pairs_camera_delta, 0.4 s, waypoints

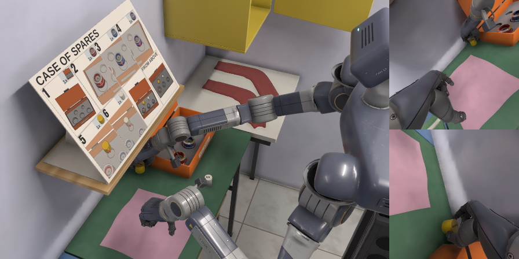R -196 129 1462, -19 49 85, -95 14 -29, 16, tips 15 26 124, 15 69 125, 6 44 64, -10 41 57, -22 41 52. L -103 278 1198, 0 74 68, 80 41 -44, 49, tips 15 -3 125, 15 -90 125, 6 -43 74, -10 -40 66, -21 -39 60. Base. Camera 1132, 1 -74 -68

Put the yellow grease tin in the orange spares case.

R: position x=+48 y=-43 z=-40 grip=-15 thumb thumb_x=+2 thumb_y=+22 thumb_z=-6 index index_x=+3 index_y=-22 index_z=-6 middle middle_x=+0 middle_y=+1 middle_z=-2 ring ring_x=+0 ring_y=+1 ring_z=-1 little little_x=+0 little_y=+0 little_z=+0 | L: position x=+0 y=+0 z=+0 thumb thumb_x=+0 thumb_y=+0 thumb_z=+0 index index_x=+0 index_y=+0 index_z=+0 middle middle_x=+0 middle_y=+0 middle_z=+0 ring ring_x=+0 ring_y=-1 ring_z=-1 little little_x=+0 little_y=+0 little_z=+0 | base forward=+0 left=+0 turn_left=+0.0
